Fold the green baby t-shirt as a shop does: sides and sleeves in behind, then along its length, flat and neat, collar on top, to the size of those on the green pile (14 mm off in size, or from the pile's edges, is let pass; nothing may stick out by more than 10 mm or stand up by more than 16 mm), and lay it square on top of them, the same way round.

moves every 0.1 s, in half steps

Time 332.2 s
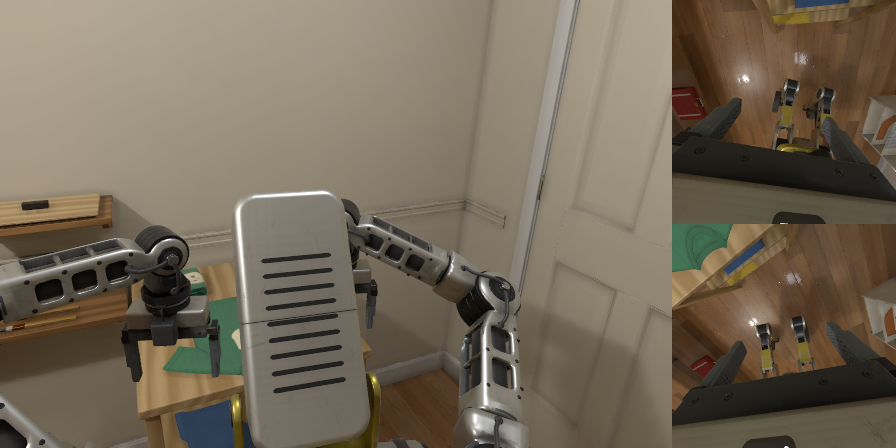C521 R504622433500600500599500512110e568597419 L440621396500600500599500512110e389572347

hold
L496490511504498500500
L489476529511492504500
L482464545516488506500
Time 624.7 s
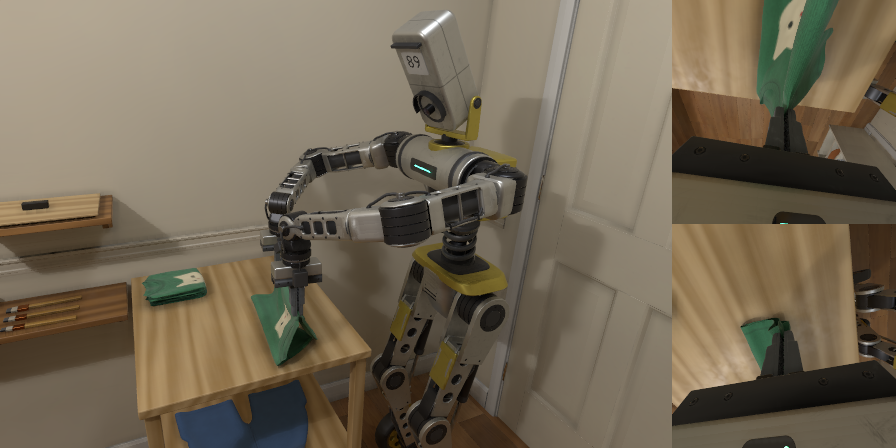C521 R462654551497600505594501533004e483587617 L481645481502600492594501533004e533570442

R483490492496504506500 L471486489496504506500
R484490494497504508500 L471488489496504506500
R486490493498504505500 L474490490497504508500
R488492492498502505500 L479490492
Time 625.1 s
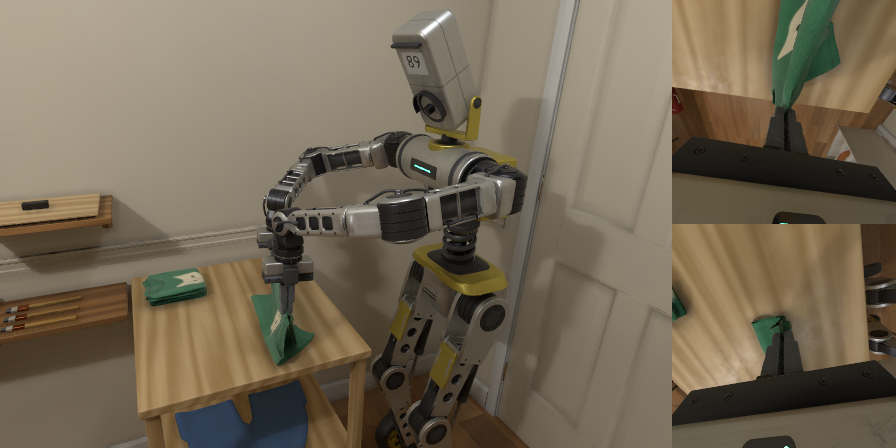C521 R458652550492600503595506530004e483586617 L474643479497599489595506530004e532569443

R491494495e497490499 L484492494498502505500
R495496498499502503500 L489496496
hold
hold
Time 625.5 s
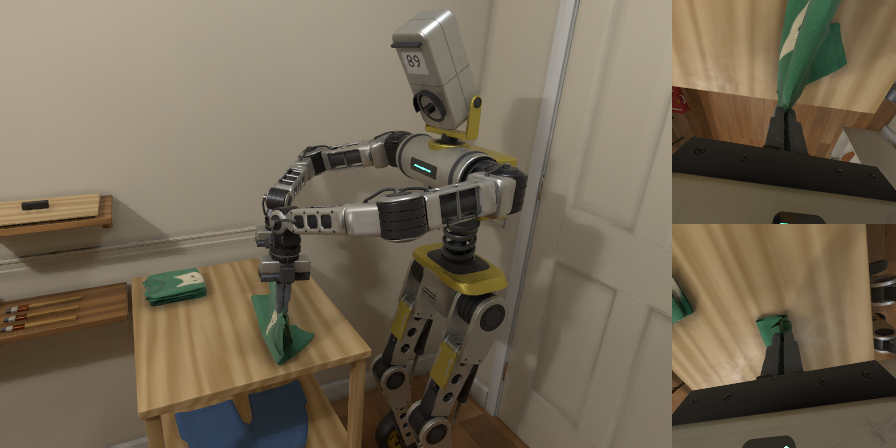C521 R457651549490600502595509529004e482585616 L472641478494599489595509530004e532568443

hold
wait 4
R495498498 L497498497
R491496495499498503500 L494496496499500503500
R488492492498498505500 L491494495
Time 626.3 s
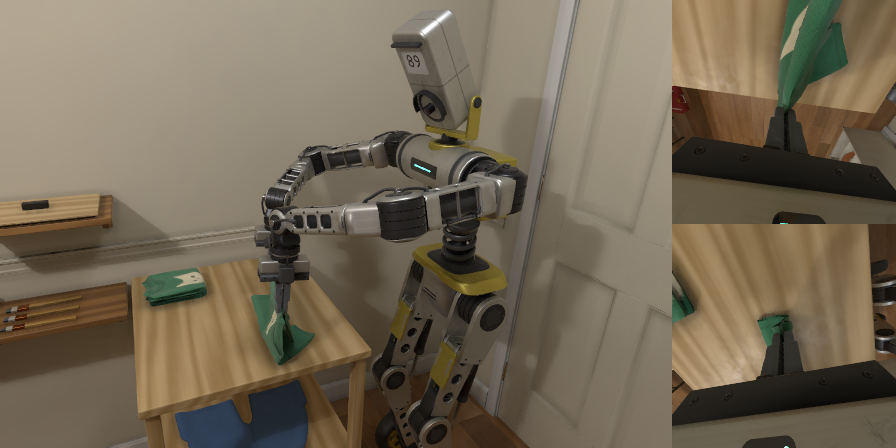C521 R456650549490599502595509530004e482585616 L471641477494599489595509530004e532568443

R486492493 L489492494500500504500
R483490492500500504500 L489492494500498504500
R483490492500498504500 L489492494498498505500
R483490492498498505500 L489490494498500505500
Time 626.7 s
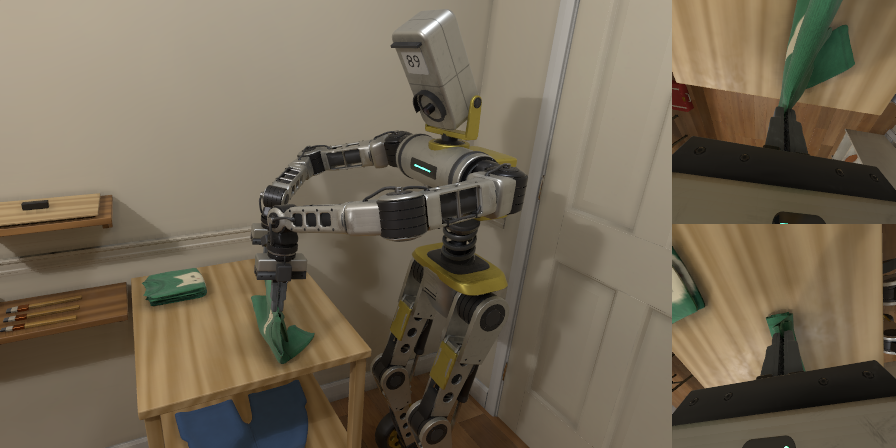C521 R453648547486599501594513531004e481584614 L469639476491599488594513531004e532568443

R482490493498500505500 L489490494498500505500
R483490492498500505500 L488492492500498504500
R486492493500498504500 L488494492500498504500
R487494495499498503500 L491494495
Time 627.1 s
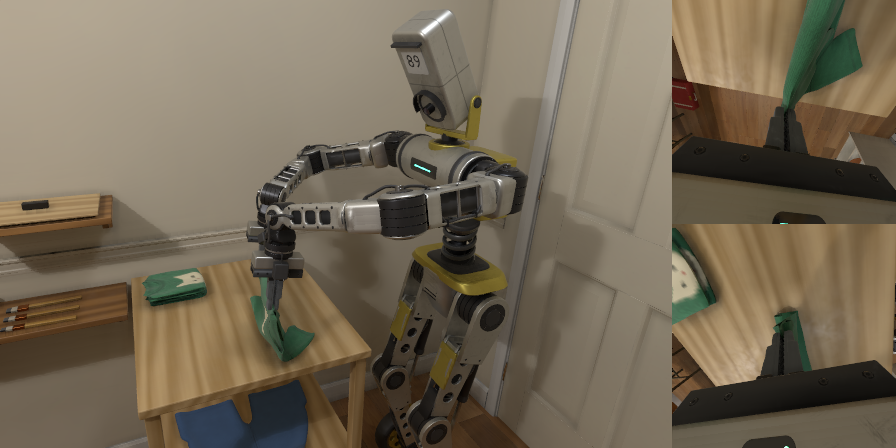C521 R449646545483599500594516531004e481584613 L466638474488598487594516531004e532567443

R489494494499500503500 L492494497499500503500
R494496496499500503500 L495496498499500503500
hold
hold
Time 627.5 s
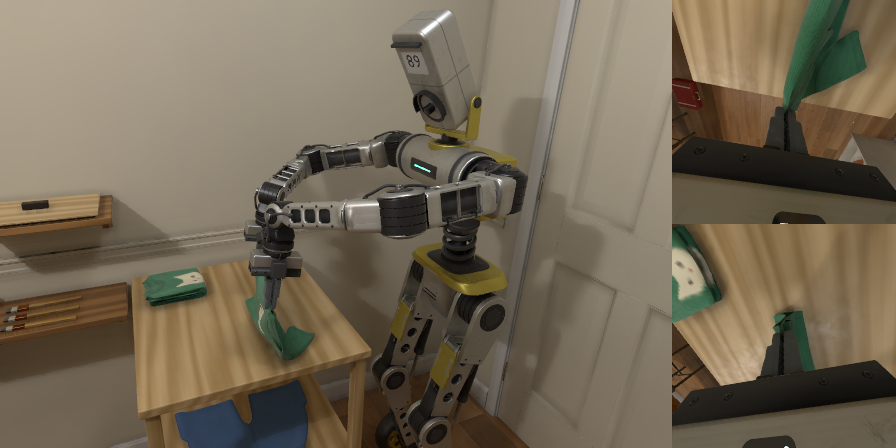C521 R447646545481598499593518532004e481583613 L465637474486598487593517531004e532567443

hold
hold
hold
hold
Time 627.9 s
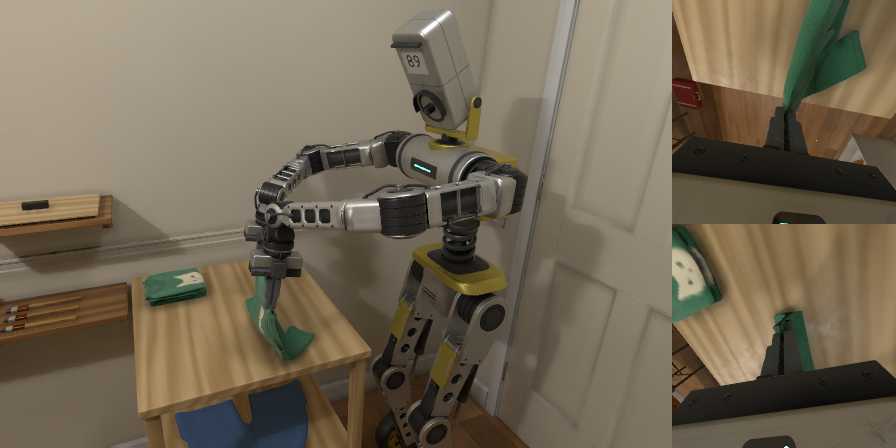C521 R448646545482598499593518532004e481583613 L465637474486598487593517531004e532567443

hold
hold
R500502500 L500504500
R500506500 L500506500
R501510502 L502510499
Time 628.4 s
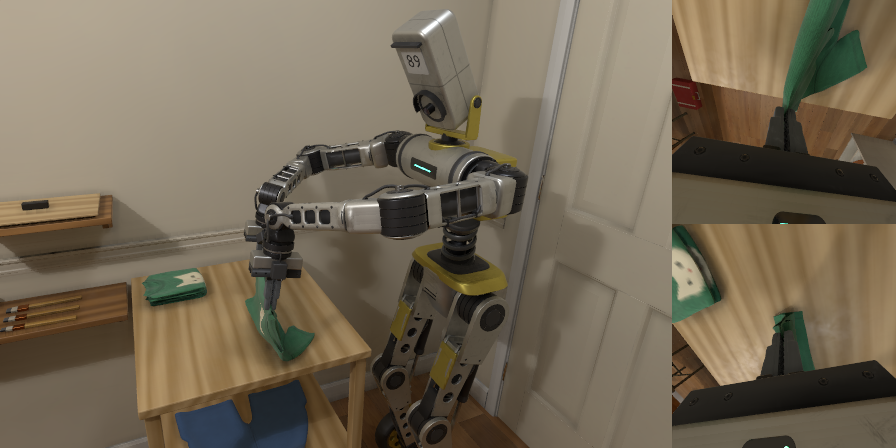C521 R448646545482598499593518531004e481584613 L465638474486598487593517531004e532567443

R501512502 L502512499
R501514502 L502514499
R503514501 L501514502
R505510502 L503512503
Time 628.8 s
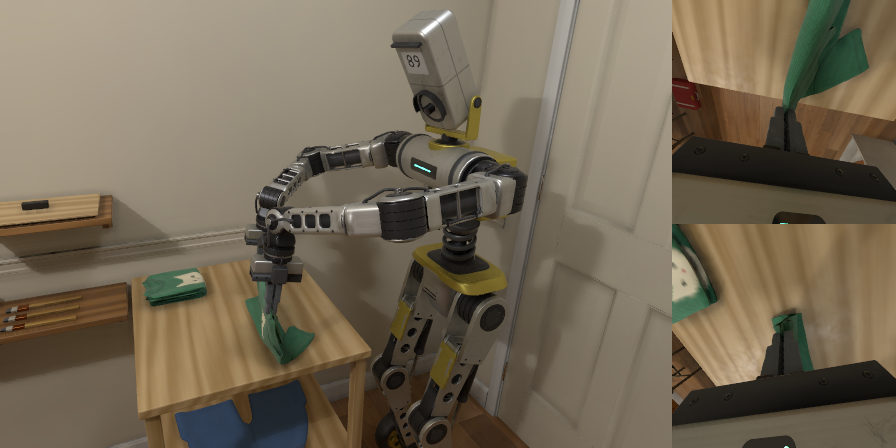C521 R448649545482598500593518531004e481585613 L466640474486598487593517531004e532569443

R506508504 L508510503e503498497
R509508505 L515508504499498503500e504494494
R514506507501498502500 L521506508
R517506508 L524508509499498503500
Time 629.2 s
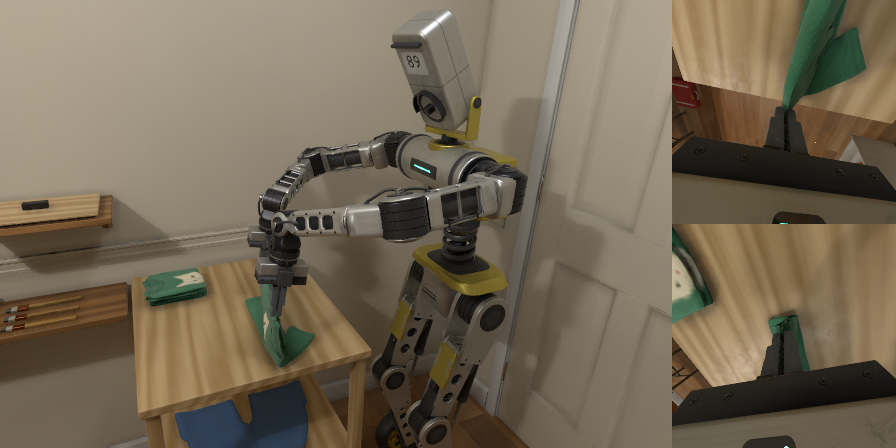C521 R450651546481598500593518532004e482586614 L469642475485598486593518532004e533568442

R518508507500498500500 L526508510499498503500
R518508507500498500500 L526510510499498503500
R517508510501498502500 L526510510499498503500
R517512510501498502500 L526514510501498502500
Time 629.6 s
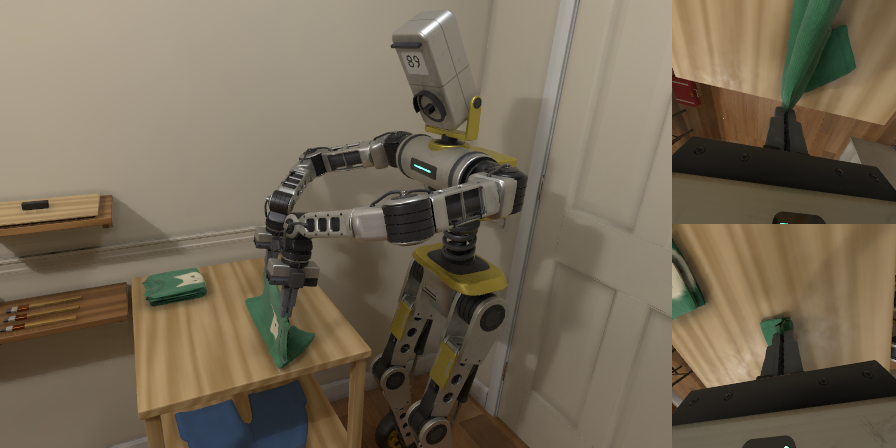C521 R453652548481598499592518533004e483586617 L474644477484598485592520533004e535568440

R517514508501498502500e503500507 L524518511501498502500
R519516509e504500509 L524520509501498502500
R519516509501498502500e504502509 L526522510502498504500
R519518509 L526524510
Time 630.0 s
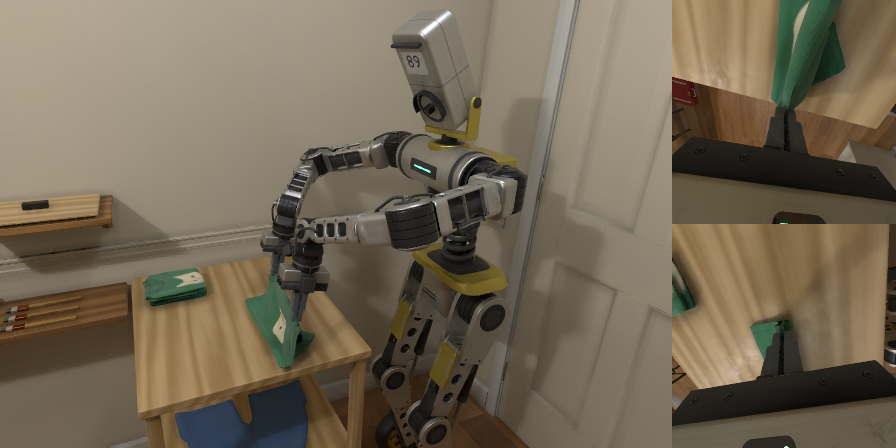C521 R458656550479598500592520535004e484587619 L480649480482597486591522535004e536570438

R519516509501498502500 L526524510499498503500
R517518510 L526524510499498503500
R517518508501500502500 L524524511502498504500
R517516508502498504500 L521526508e505508496
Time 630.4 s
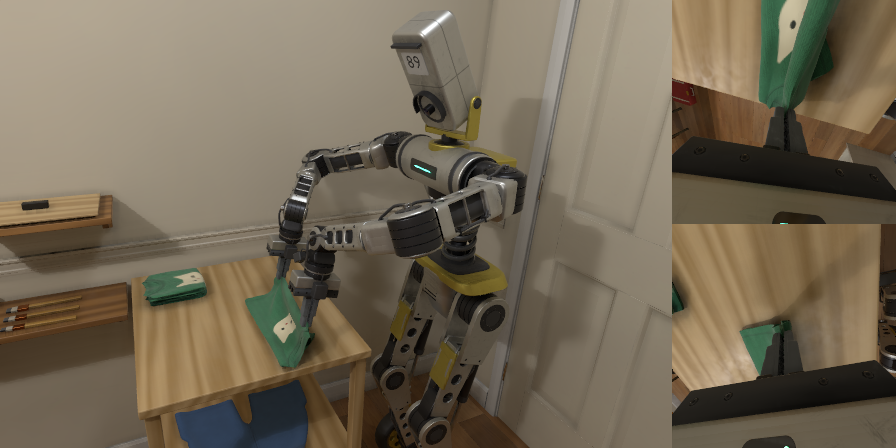C521 R462659551478598500591520536004e485588621 L485653482480597486590524536004e538573437

R516516506502498504500 L523526508502498504500
R514518507502498504500 L523526512
R516518506 L524528509502498504500
R514518507502498504500 L522528510
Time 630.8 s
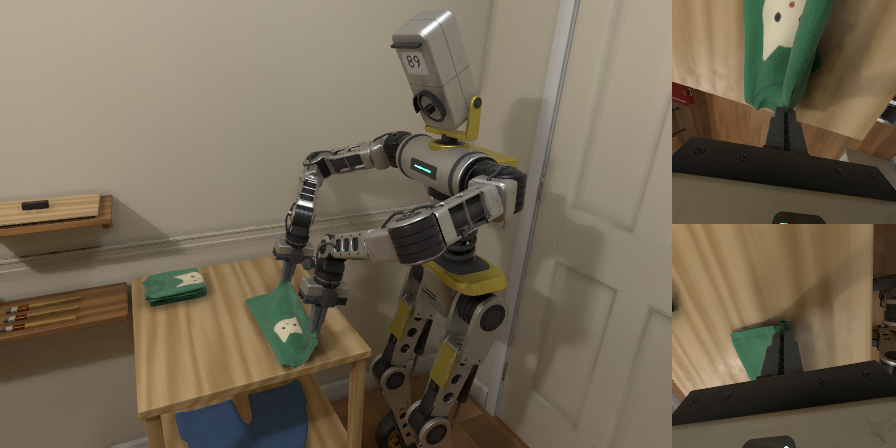C521 R465663553476597501590522538004e486590621 L490659484478597487589525537004e538576436

R514516507 L521526508502500504500
R511516506502500504500 L518524507502500504500
R509514505 L516520506
R508508503501498502500 L511514504501498502500
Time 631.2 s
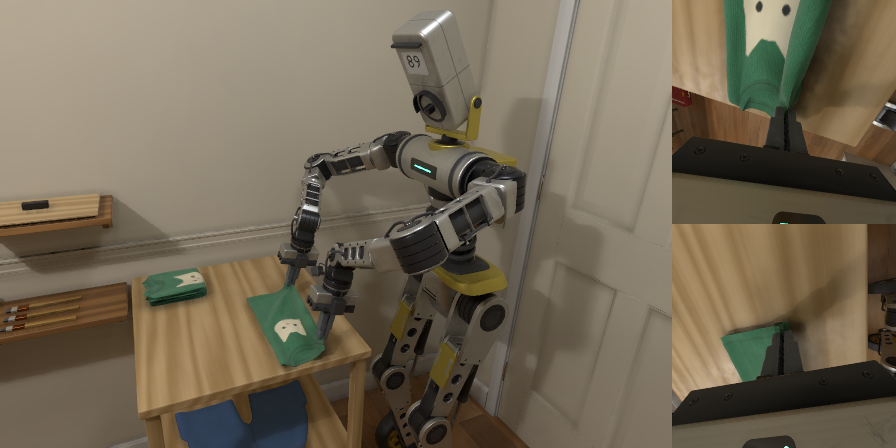C521 R468667554473596502589524538004e487592622 L495665486476596488588527538004e540580436

R505506502 L508510503
hold
hold
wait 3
R503502501501500502500 L501504502
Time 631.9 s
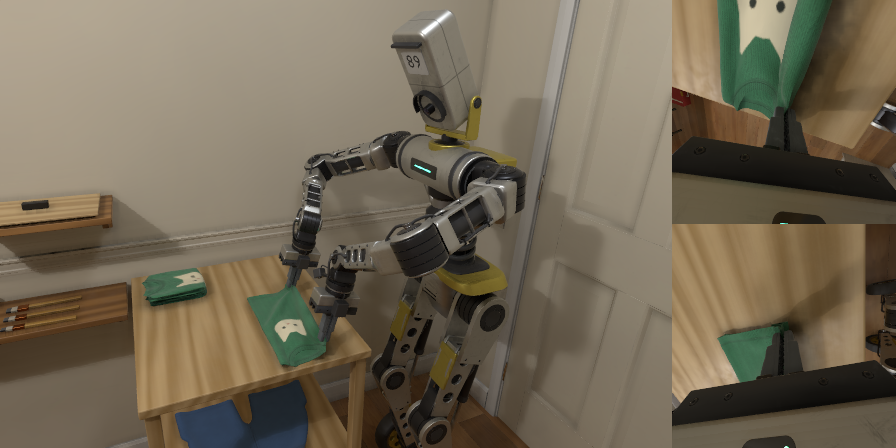C521 R469668555473596502589524539004e487592622 L496667486475596488588527539004e540581436

R503506503 L503508503499500503500
R506510504501500502500 L508512503
R508512503502500504500 L511514504499500503500
R510512502 L511518506500500504500
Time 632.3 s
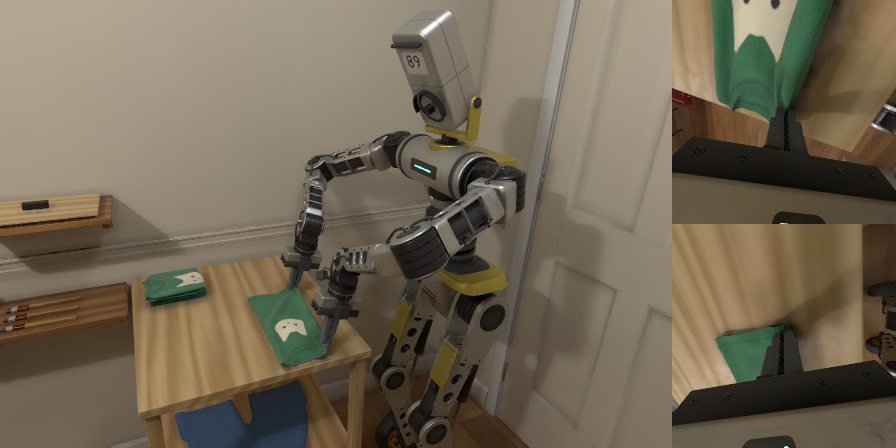C521 R470670555471596503588525539004e488593622 L497669487474596487588529539004e540583436

R511512504503500501500 L511518506
R511512504503500501500 L509512507
R508508503501500502514 L509508505499500503514
R506504504501500502506 L508504503501498502506
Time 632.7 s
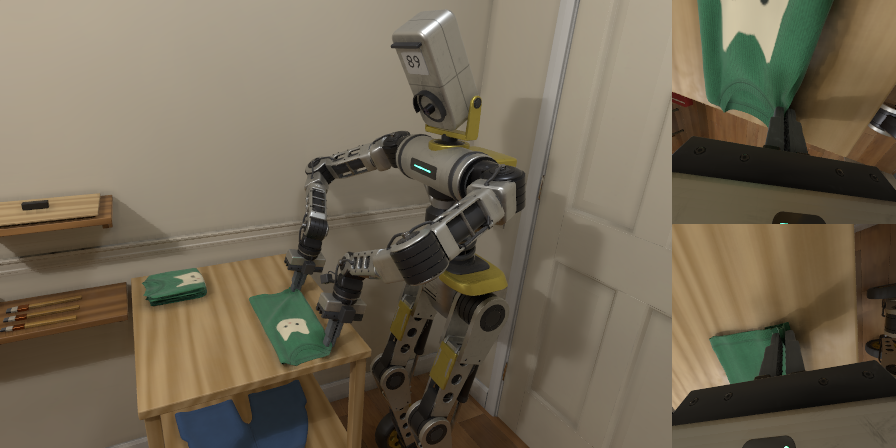C521 R472672556470595504588526540018e488595622 L500672488472595487587531538015e540585437

R504500505500500500510 L505502502500500500513
R505500502501500497500 L503500503501500497500
R505500502501500497519 L505498502501500497513
R503498501501500497500 L505498502501500497500e496492502
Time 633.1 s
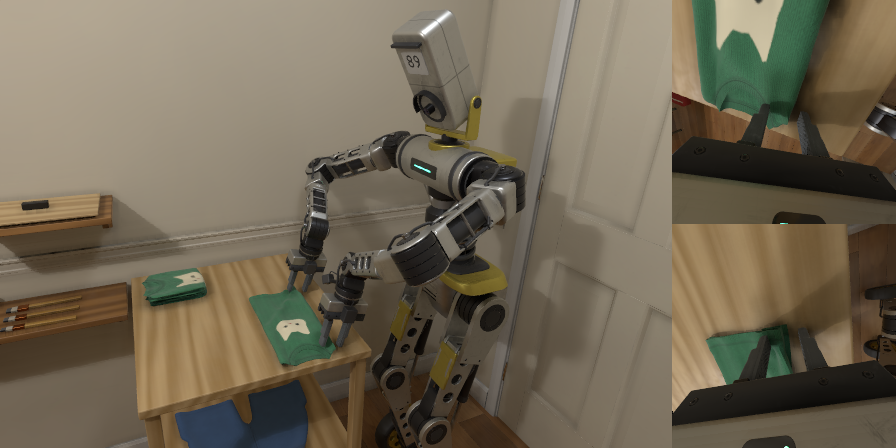C521 R473672556471596505588525540040e489595622 L501672488473596488587530539040e541586437

R503496501502500495500 L503498503502500495500
R501492502504500494500 L503492503504500494500
R501488502505500491503 L503486503503500492503
R502480499504498489500 L505480502504498489500
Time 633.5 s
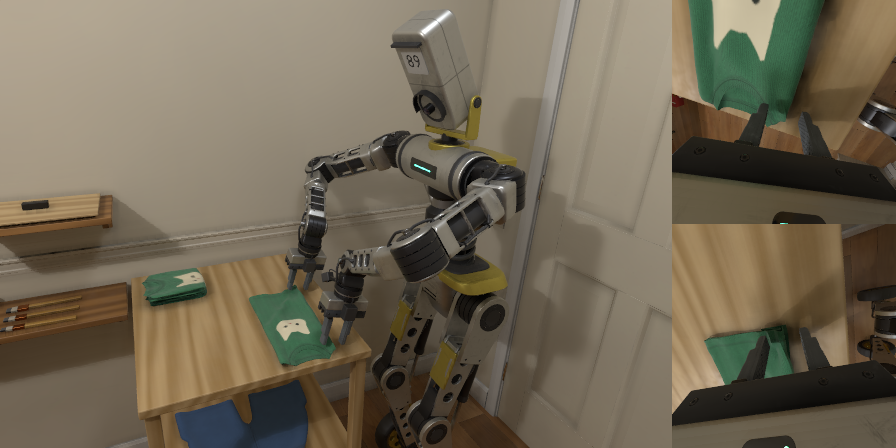C521 R474670557476597507589519540043e488594621 L502670489477597490588525540043e540583436

R502474499506498489500e489482494 L503476501506498489500
R500470500506500489500e488480492 L504472500506498489500
R497470499506500489507 L504470500505498487507
R492468497504498489500 L498466501505498487500
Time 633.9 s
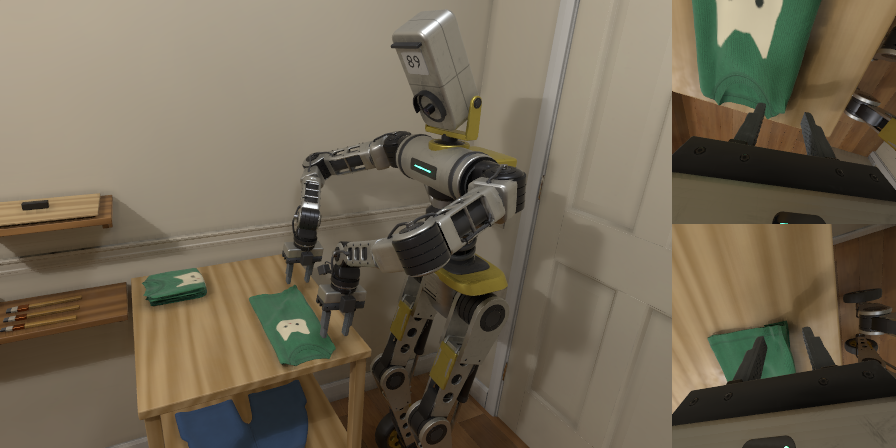C521 R474664557484598511590510542050e486590620 L503664489486599493590515542050e540579435

R486466493504496489507 L493466499507498486507
R480464489505496491500 L489464494507498486500
R473464488505496491504 L486466493507496486504
R476472491 L487472495505496491500
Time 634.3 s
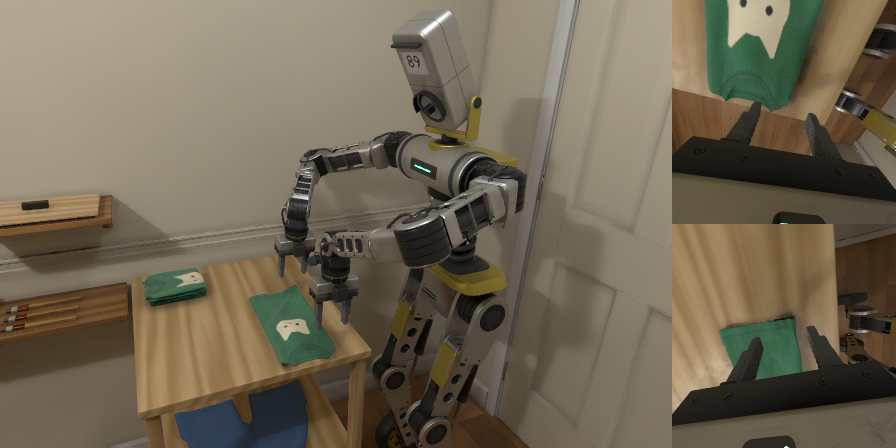C521 R470657555490599513590503544061e483587617 L501657488496600498590505544061e541575434

R483480492501498497500 L489480496504498494500
R491490495501498497500 L495490498
hold
hold
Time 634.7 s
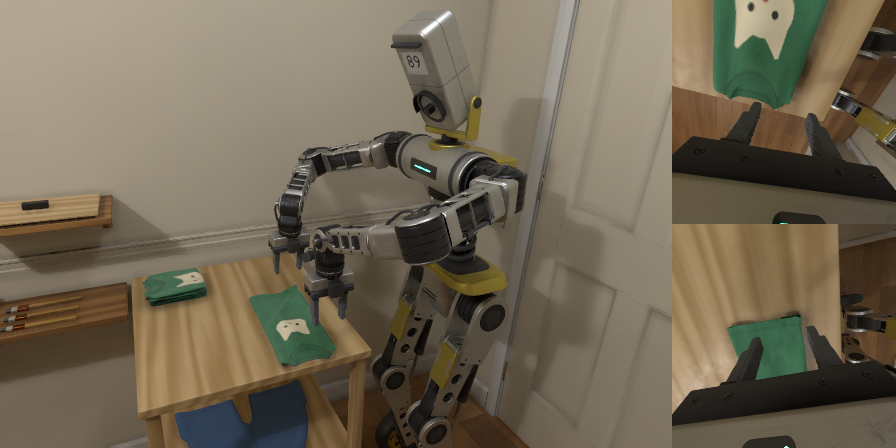C521 R467654554493599514589500545061e483586616 L499654488500600500589500545061e541574434

L500500500
R500500500500500500497 L500500500500500500497
R497502497498502501500 L494500501
R492502492497502499492 L485502505503500503492
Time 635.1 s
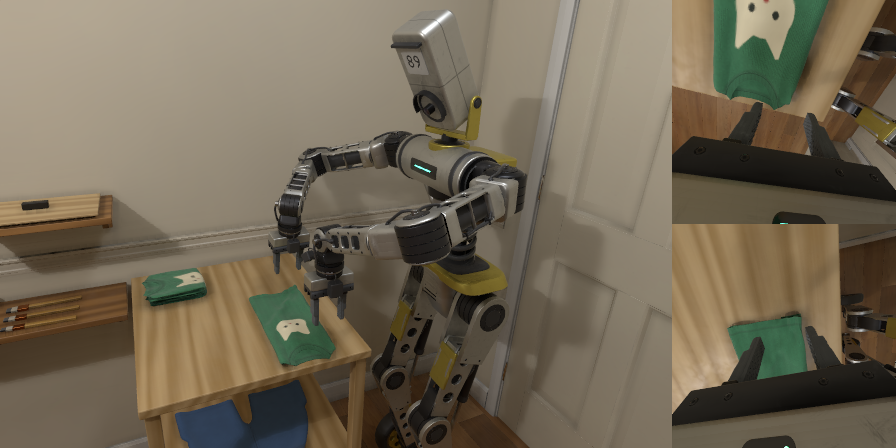C521 R467654553493599514589500545058e483586616 L499654488500600500589500545058e540574434

R487502484494502496500 L474504509509502505500
R482502477491504495490 L462504514511504506490
R477504473489504494500 L455504517513504505500e490504511
R474506470487504495490 L448504520514504507490
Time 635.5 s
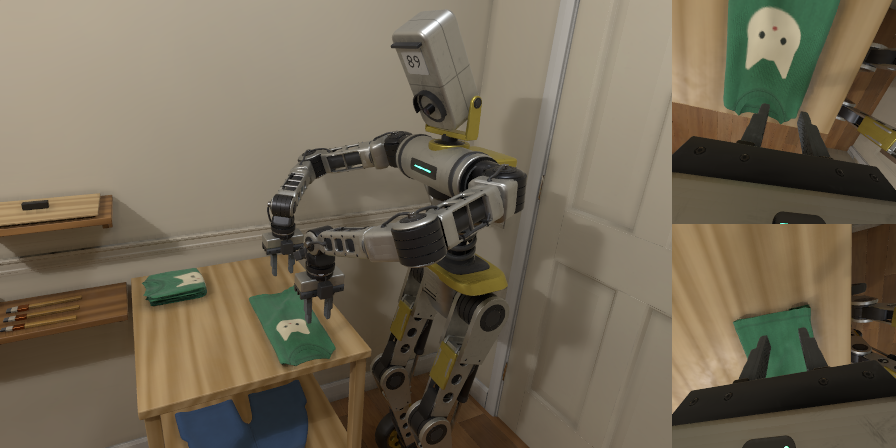C521 R463654550496600509590500543040e482587614 L492655490497600507590500543040e539576436

R473506468487504495500 L445504519514502507500
R473506468487502495492 L446506521516502506492
R476506469487502495500e495500483 L449508522514502507500
R478508475489502496495 L451506523511502506495
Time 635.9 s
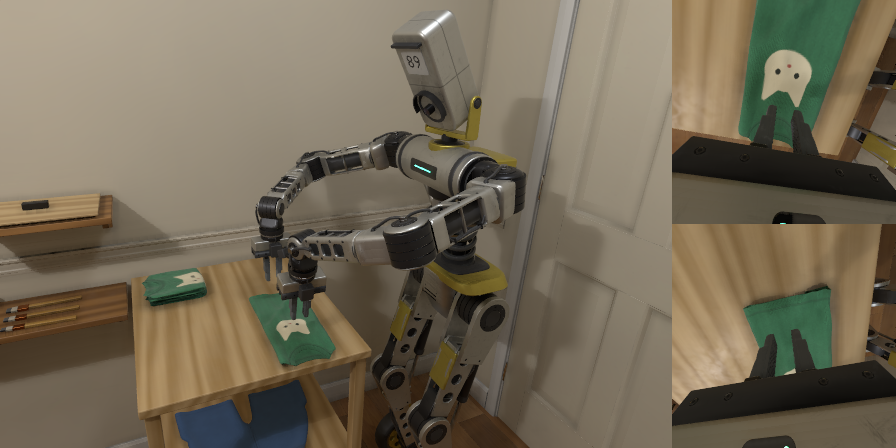C521 R458656543500600499591500541022e481588610 L480656495492598518591499541022e536580440

R479508476492500497500 L455508522509500505500
R479510476492500497495 L455510522507500506495
R479514476492500497500 L454512524506500504500
R480516478492500497497 L453514527506500504497
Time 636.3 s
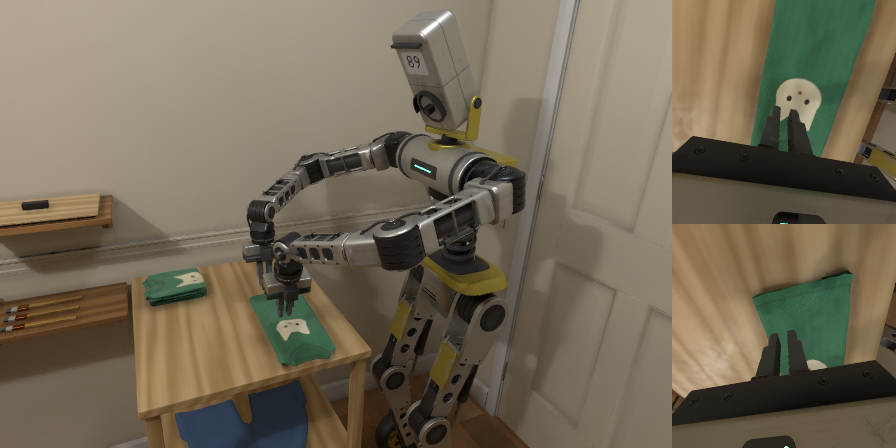C521 R452658537504600492591500541012e480590605 L469658501489596525591500541012e532584448

R481518480492500497500 L455518528506500504500
R480520478492500497500 L455518526506500504500
R483520481493500499500 L460518524506500504500
R487520484495500498500 L466518521
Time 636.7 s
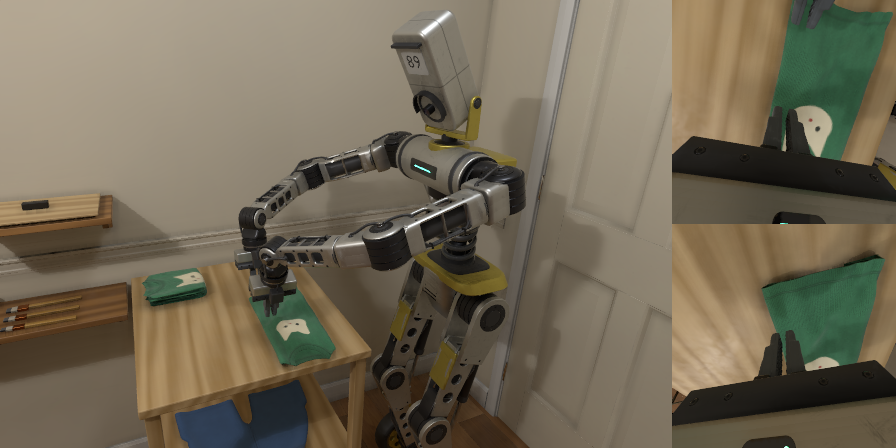C521 R448663532506599486591500541007e480593601 L459662507487595530591500541008e527589458

R491520489 L476520515
R493520494497500499503 L483518512501500502503
R497520497498500501503 L492518506503498501503
R497520499498500501503 L497518503501500502496
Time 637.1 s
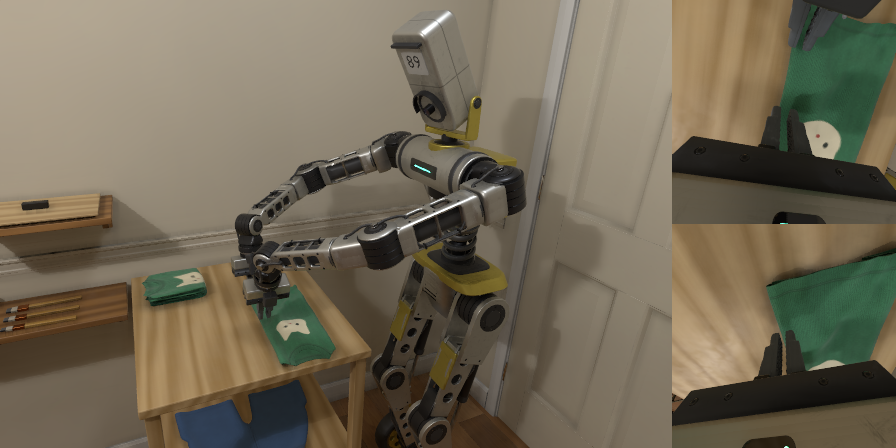C521 R446667531507599484591500541007e481595598 L456666510486594531591500541011e526592465

R500522500500500500503 L499520503500500500500
R500522500500502500496 L500522500
R500522500 L500520500
R500518500 L500516500
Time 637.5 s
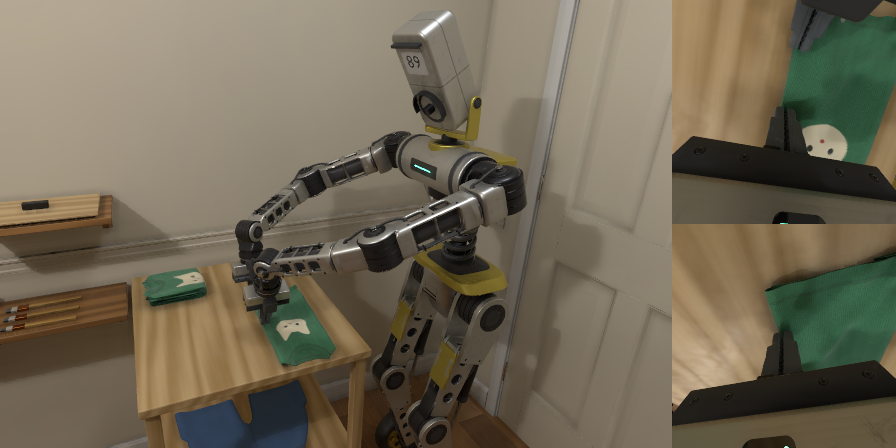C521 R446671531507598484592500540003e482597597 L456670510487594531591500541003e526595467

R500514500 L500512500
R500508500 L500508500500500500497
R500504500
L500502500500500500506
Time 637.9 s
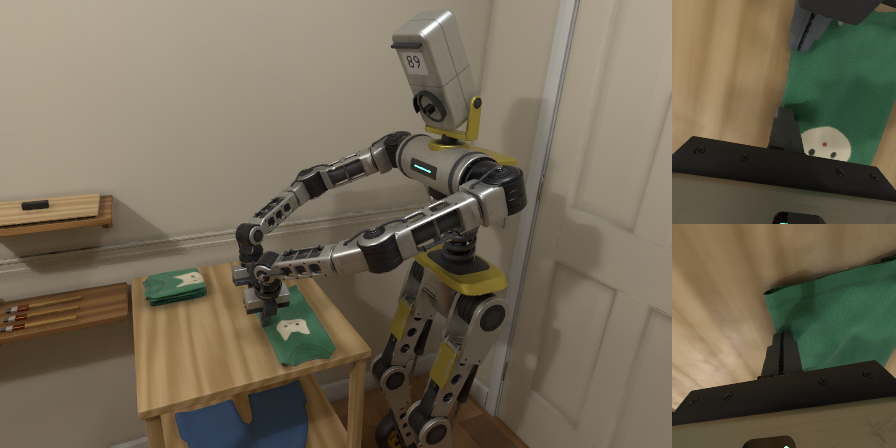C521 R446674531507598484592500540003e482598596 L456672510487594531591500541000e526596469

hold
hold
hold
hold
L501500497
